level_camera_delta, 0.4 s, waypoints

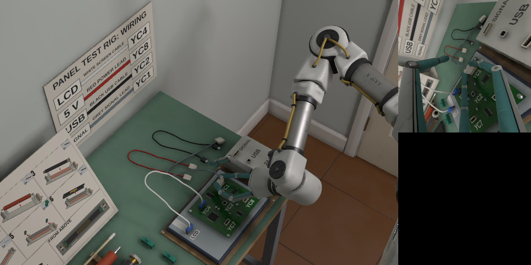R 65 1366 946, -65 58 49, 46 81 -36, 46, tips 0 -51 199, 16 8 203, -17 9 203. Base. Camera 1437, 0 78 63, 100 0 0

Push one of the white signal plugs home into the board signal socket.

R503503498500500500499t500500500i466499489m534497489
